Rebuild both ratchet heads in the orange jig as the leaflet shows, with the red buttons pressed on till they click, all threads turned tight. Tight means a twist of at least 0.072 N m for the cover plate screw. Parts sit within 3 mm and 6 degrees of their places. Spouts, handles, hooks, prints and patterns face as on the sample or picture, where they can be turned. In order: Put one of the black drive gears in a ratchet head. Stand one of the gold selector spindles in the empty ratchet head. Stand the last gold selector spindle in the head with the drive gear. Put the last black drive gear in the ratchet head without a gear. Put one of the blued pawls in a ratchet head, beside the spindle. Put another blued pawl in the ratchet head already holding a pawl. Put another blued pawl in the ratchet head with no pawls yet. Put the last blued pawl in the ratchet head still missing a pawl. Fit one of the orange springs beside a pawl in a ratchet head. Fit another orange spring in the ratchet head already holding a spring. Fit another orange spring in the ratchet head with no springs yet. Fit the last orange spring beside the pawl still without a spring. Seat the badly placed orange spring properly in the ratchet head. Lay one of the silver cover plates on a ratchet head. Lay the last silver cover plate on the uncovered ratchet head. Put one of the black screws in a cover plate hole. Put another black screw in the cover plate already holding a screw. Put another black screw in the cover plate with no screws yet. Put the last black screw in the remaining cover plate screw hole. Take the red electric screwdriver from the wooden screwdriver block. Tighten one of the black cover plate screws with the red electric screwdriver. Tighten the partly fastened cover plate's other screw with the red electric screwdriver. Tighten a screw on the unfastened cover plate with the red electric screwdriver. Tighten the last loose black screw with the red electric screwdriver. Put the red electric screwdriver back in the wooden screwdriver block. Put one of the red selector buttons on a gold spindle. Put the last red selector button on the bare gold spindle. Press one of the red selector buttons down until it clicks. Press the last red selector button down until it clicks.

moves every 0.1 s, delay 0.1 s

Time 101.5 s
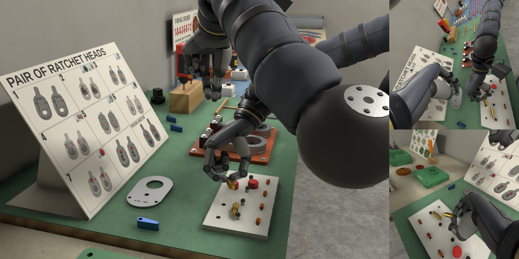C521 R516592418505587451402496482000t517535606i519554607m507543568r490541561l478540555e579552515 L509547424500600500523500403000t515457624i524449625m506443624r490459561l478460555e535530331

R502493512509500501500
R502491516512500502500
R503491518513500502500
R503490518513500502500
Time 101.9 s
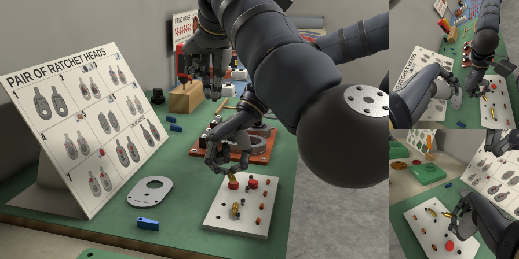C521 R517588425503594466402497482000t517535606i519554607m507543568r490541561l478540555e577546518 L509547424500600500523500403000t515457624i524449625m506443624r490459561l478460555e535530331

R503490518512500502500
R503491517513500502500e495481505
R503493518513500502500e495481504
R503495517513499502500
